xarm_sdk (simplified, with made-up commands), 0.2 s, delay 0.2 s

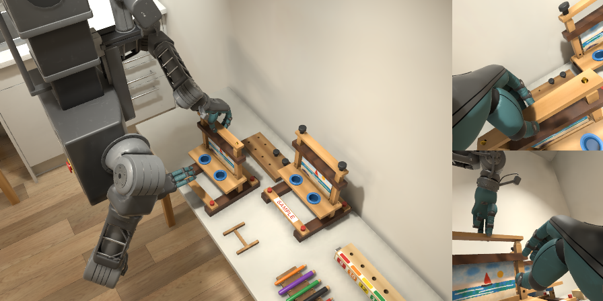R 261 -13 184, 98 8 -16, 18 -56 81, 30, tips 15 24 125, 21 69 125, 4 70 125, -13 70 122. L 419 21 294, -1 1 -100, -99 -10 1, 25, tips 15 -26 124, 24 -66 126, 6 -66 125, -10 -43 56. Base. Camera -114 -946 1366, 34 59 -73, 85 -53 -3
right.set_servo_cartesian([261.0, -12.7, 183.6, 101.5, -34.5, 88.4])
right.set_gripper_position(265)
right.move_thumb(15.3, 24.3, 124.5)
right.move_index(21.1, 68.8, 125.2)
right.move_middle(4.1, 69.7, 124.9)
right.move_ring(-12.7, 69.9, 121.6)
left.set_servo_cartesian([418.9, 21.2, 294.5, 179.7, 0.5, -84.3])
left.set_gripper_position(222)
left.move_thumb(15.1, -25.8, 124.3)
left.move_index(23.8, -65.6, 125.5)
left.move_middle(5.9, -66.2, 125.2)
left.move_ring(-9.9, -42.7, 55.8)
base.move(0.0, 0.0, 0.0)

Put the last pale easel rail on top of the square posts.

right.set_gripper_position(266)
right.move_thumb(15.2, 23.8, 124.3)
right.move_index(21.1, 68.9, 125.2)
right.move_middle(4.1, 69.8, 124.8)
right.move_ring(-12.7, 69.8, 121.7)
left.set_servo_cartesian([418.9, 21.1, 289.7, 179.7, 0.5, -84.3])
left.set_gripper_position(92)
left.move_thumb(16.0, -40.1, 120.7)
left.move_index(22.6, -57.0, 123.7)
left.move_middle(6.4, -60.6, 123.3)
left.move_ring(-9.9, -42.8, 55.8)
